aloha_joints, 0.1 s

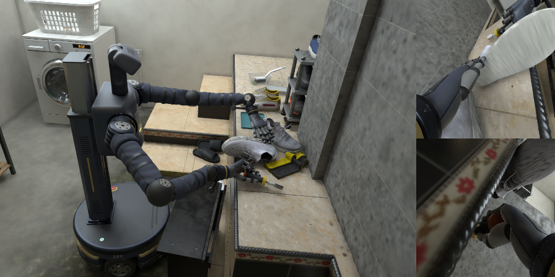R joints 74 62 -98 111 -28 -42 24, 647 -275 713, 90 -43 -11, 43 90 0, 16, tips 19 29 124, 25 60 125, 10 60 125, -10 43 56, -22 41 51. L joints 78 10 -55 36 95 -69 -55, 720 36 712, 6 -19 -98, -32 93 -20, 29, tips 56 -104 74, 27 -144 97, 4 -153 102, -18 -145 97, -40 -123 85. Torso joints 400. Base. Camera 270 -1307 1564, 12 84 -53, 99 -11 6
[1.367, 0.173, -0.963, 0.633, 1.665, -1.197, -0.968, 0.31, 0.056, -0.104, 0.074, 0.027, -0.144, 0.097, 0.004, -0.153, 0.102, -0.018, -0.145, 0.097, -0.040, -0.123, 0.085, 1.285, 1.081, -1.710, 1.945, -0.497, -0.735, 0.428, 0.17, 0.019, 0.029, 0.124, 0.025, 0.060, 0.125, 0.010, 0.060, 0.125, -0.010, 0.043, 0.056, -0.022, 0.041, 0.051, 0.400, 0.000, 0.000, 0.000]

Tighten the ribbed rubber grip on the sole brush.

[1.368, 0.171, -0.965, 0.632, 1.663, -1.198, -0.967, 0.30, 0.056, -0.104, 0.074, 0.026, -0.143, 0.097, 0.004, -0.154, 0.102, -0.018, -0.145, 0.097, -0.040, -0.122, 0.085, 1.285, 1.081, -1.710, 1.945, -0.497, -0.735, 0.428, 0.01, 0.020, 0.067, 0.106, 0.021, 0.042, 0.117, 0.005, 0.041, 0.115, -0.011, 0.042, 0.056, -0.022, 0.041, 0.051, 0.400, 0.000, 0.000, 0.000]
